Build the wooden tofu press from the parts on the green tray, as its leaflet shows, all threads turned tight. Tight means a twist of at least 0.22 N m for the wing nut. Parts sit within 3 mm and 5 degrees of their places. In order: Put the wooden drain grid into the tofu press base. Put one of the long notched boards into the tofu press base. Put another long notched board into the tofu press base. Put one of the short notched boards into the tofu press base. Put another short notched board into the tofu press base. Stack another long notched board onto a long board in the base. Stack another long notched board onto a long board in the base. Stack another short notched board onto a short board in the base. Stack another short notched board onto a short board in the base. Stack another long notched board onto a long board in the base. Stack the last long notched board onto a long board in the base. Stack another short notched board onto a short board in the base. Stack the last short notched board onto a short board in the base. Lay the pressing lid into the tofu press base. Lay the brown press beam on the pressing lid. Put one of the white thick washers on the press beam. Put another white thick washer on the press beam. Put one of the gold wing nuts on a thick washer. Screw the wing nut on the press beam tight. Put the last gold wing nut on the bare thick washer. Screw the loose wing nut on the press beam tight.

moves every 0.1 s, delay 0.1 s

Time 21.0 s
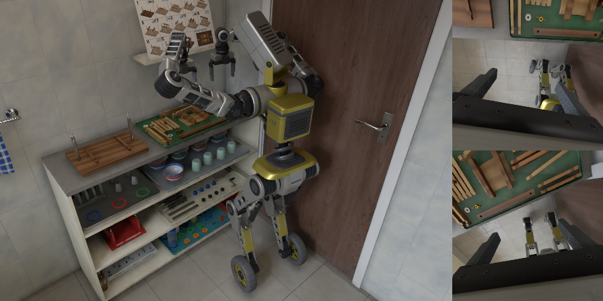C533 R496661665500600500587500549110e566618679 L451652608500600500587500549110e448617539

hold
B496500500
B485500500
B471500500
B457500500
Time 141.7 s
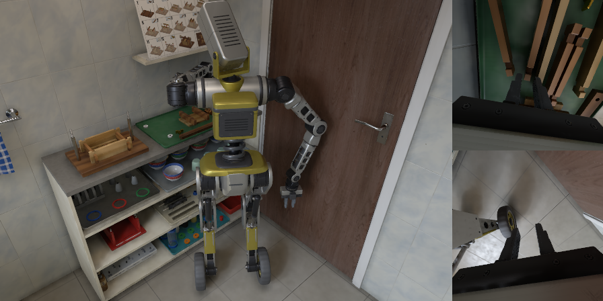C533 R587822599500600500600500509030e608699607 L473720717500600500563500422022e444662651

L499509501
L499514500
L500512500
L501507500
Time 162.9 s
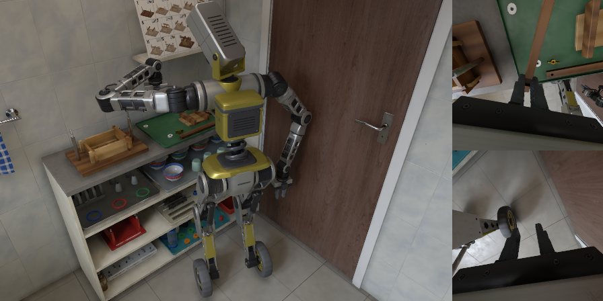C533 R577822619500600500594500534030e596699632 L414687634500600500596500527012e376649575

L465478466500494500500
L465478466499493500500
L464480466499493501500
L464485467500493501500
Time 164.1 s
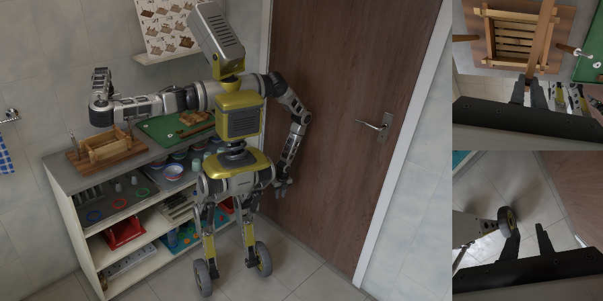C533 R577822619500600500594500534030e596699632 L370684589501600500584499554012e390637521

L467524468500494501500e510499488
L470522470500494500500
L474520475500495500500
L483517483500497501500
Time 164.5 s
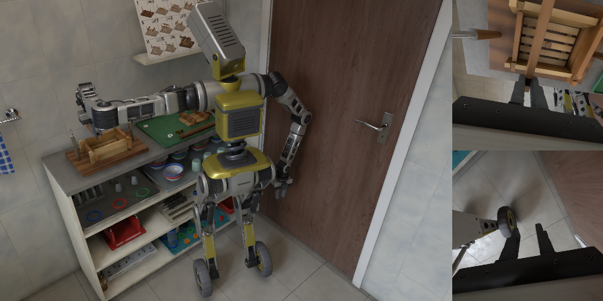C533 R577822619500600500594500534030e596699632 L356695575501600500579499562012e395636515

L491514491500498501500
L496508496
hold
hold
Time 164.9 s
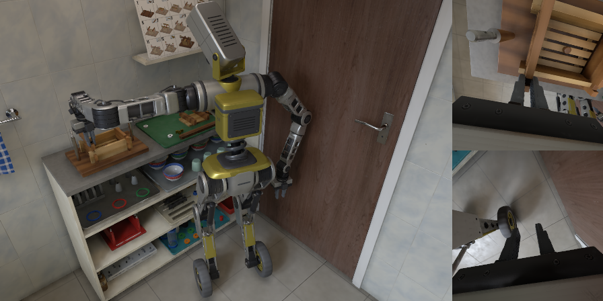C533 R577822619500600500594500534030e596699632 L351701570500600500577500564012e395636514

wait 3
L501500501
hold
L500500501
hold
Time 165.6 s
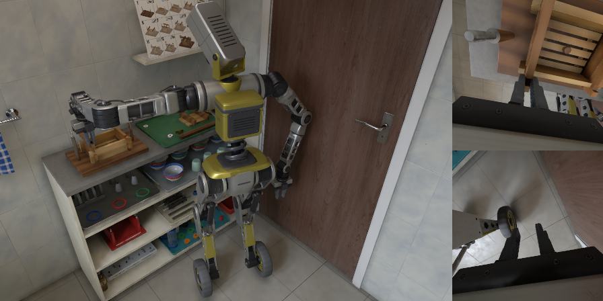C533 R577822619500600500594500534030e596699632 L351701571500600500577500564012e395636514

hold
L500504499
L501508499
L501509499
L500509500
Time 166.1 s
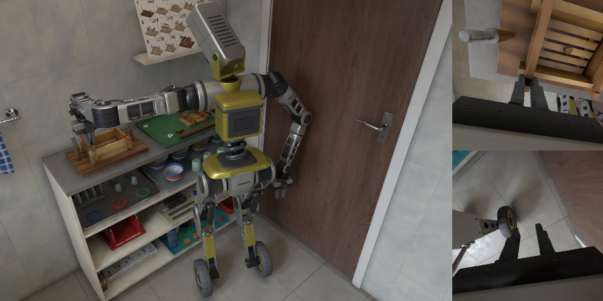C533 R577822619500600500594500534030e596699632 L351702570500600500577500564012e395636514

L500508500500501500500
L500507500
L500506500
L500505500
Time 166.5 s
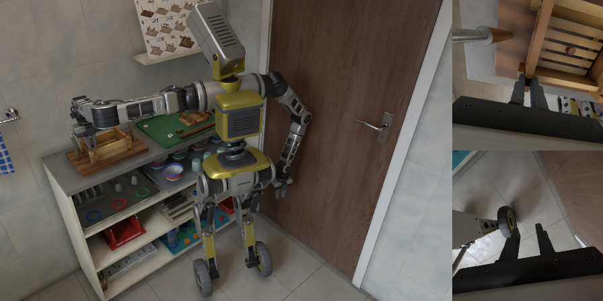C533 R577822619500600500594500534030e596699632 L351706570500600500577500564012e395636515

L500504500500499500500
L500503500
hold
hold
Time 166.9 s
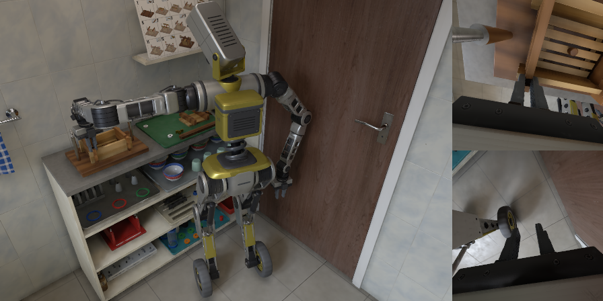C533 R577822619500600500594500534030e596699632 L351708570500600500577500564012e394636515

hold
hold
L499500500500500500511
hold
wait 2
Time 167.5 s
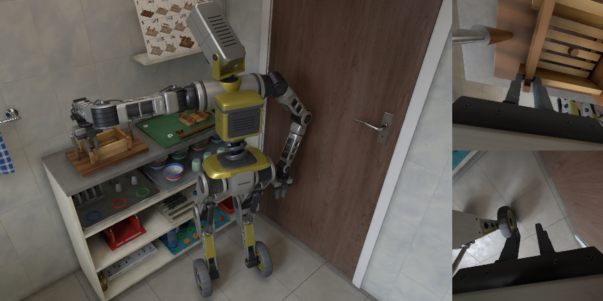C533 R577822619500600500594500534030e596699632 L351708570500600500577500564023e394636515

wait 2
L500491500
L501483500
L503483502500501500500
L507487506500502500500
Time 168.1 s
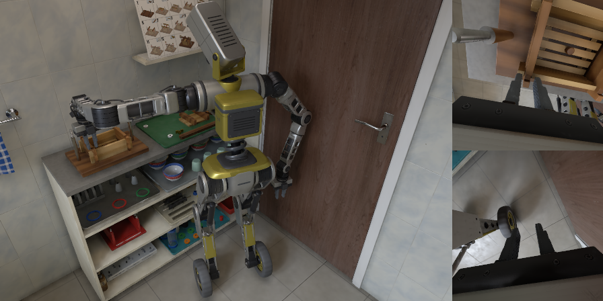C533 R577822619500600500594500534030e596699632 L351704570500600500577500564023e395636515

L515492514500504500500e499502501
L524496521500507500500e497504503
L533498529500509500500e494505506
L538499534500511500500
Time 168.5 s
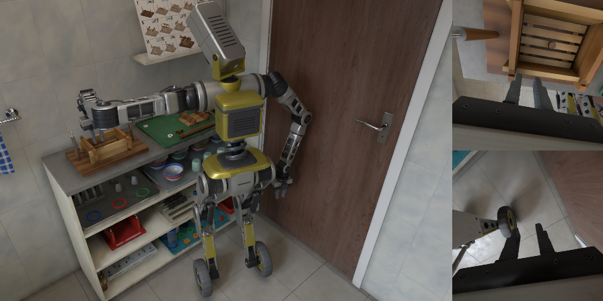C533 R577822619500600500594500534030e596699632 L359701578500600500582500558023e395636515

L541500537500512500500
L542499537500512500500
L542497537500512500500
L542497537500512499500
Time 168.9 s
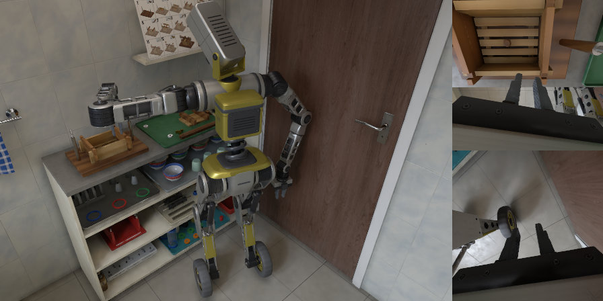C533 R577822619500600500594500534030e595699632 L374700592499600500590501545023e389638521

L542498537500512499500
L542500537500512499500
L542501537500511500500
L543503537500511500500
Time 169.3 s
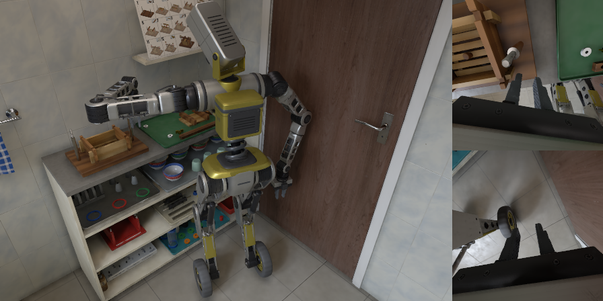C533 R577822619500600500594500534030e595699632 L395699610500600500597500526023e381642537

L543505537500512500500
L542506536500512499500
L542507536501512499500e500512558
L542509536501512500500
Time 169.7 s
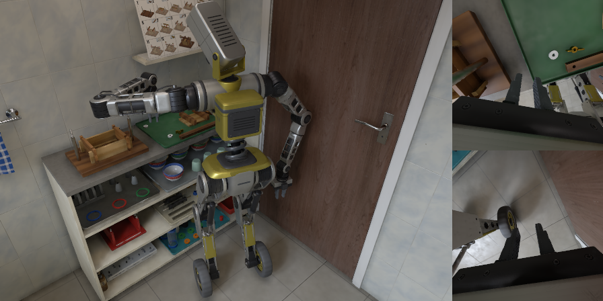C533 R577822619500600500594500534030e595699632 L413702626500600499600500508023e376650562

L542508536500512500500
L543509536500512500500
L543509536500512500500
L543508535501512499500
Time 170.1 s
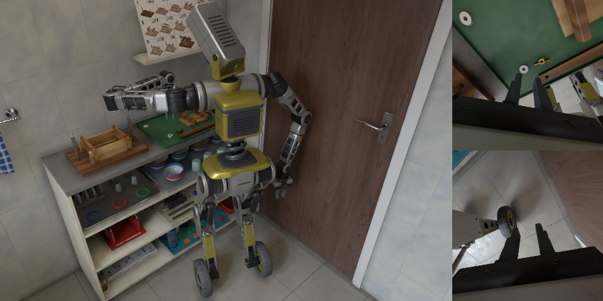C533 R577822619500600500594500534030e596699632 L432705642499600499599501490023e380655588

L543508535501512499500
L542508535501512500500
L542508536500512500500e536501543
L543509536500512500500
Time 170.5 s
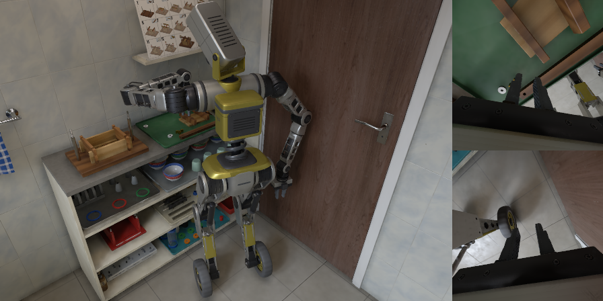C533 R577822619500600500594500534030e596699632 L450709657500600500596500472023e393659609

L543509536501512499500
L542510535501512499500
L542510535501512500500
L542509536501512500500
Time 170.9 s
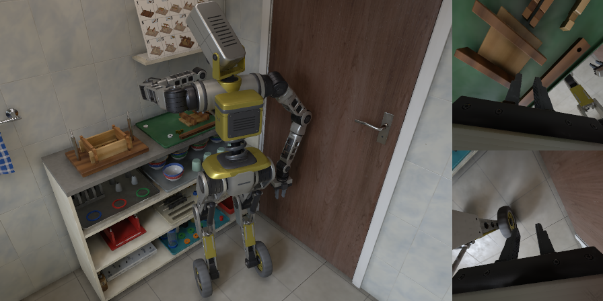C533 R577822619500600500594500534030e596699632 L468713673500600499590500455023e411660625

L542508536501512500500
L541506535501511499500
L537505531501510499500
L530506527501509500500
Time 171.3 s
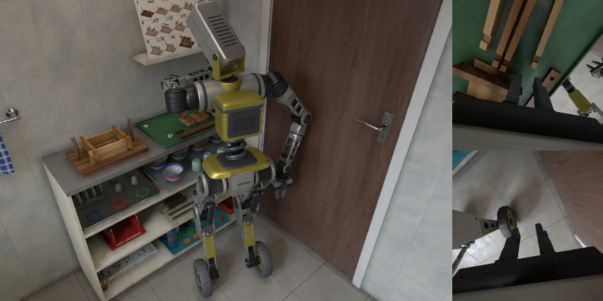C533 R577822619500600500594500534030e596699632 L487716688500600499581499441023e434660635

L519508518501506500500
L510509510501503500500
L503507505
hold
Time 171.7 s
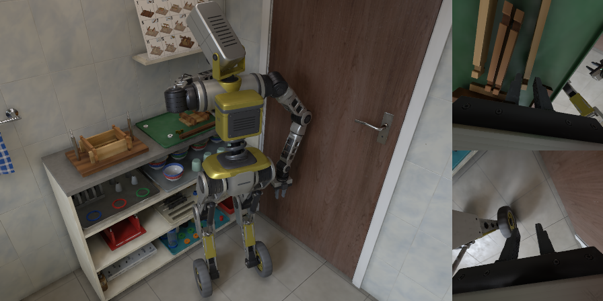C533 R577822619500600500594500534030e596699632 L494720694500600500576500435023e451659637

hold
hold
hold
L499504501
L499508501
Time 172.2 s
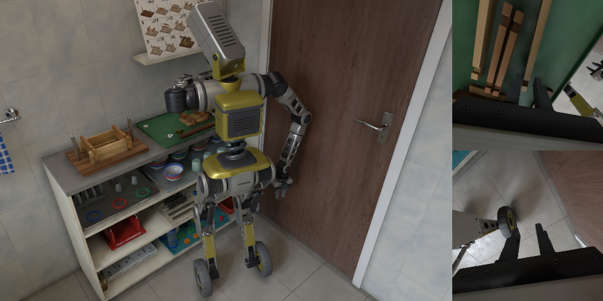C533 R577822619500600500594500534030e596699632 L494720695500600500576500435023e451660637

L500510501
L500510500
L500508500
L500505500
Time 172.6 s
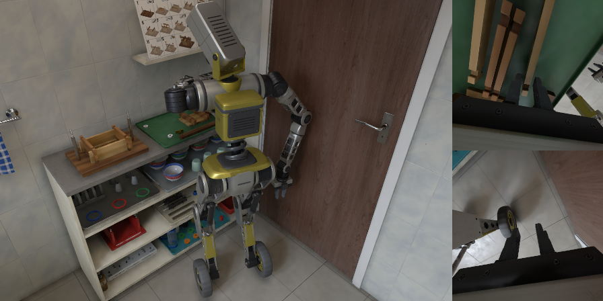C533 R577822619500600500594500534030e596699632 L494724695500600500576500435023e452661637

hold
L500501500
hold
hold
L500500500500500500478
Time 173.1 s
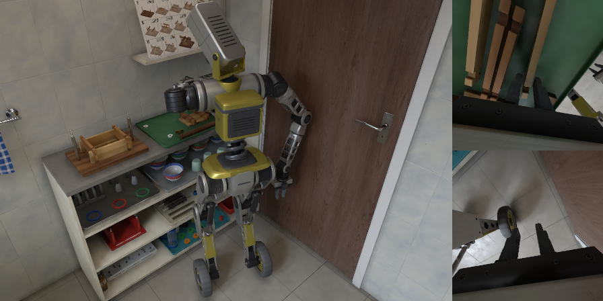C533 R577822619500600500594500534030e596699632 L494725695500600500576500435023e453662636

hold
hold
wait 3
L501491500
L500483499e494489503
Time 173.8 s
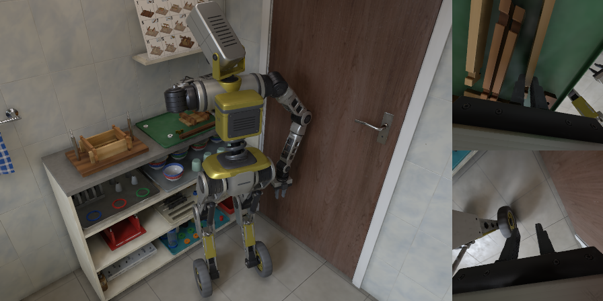C533 R577822619500600500594500534030e596699632 L494725695500600500576500435011e453662636

L496480497
L491482494
L483482487
L474482479
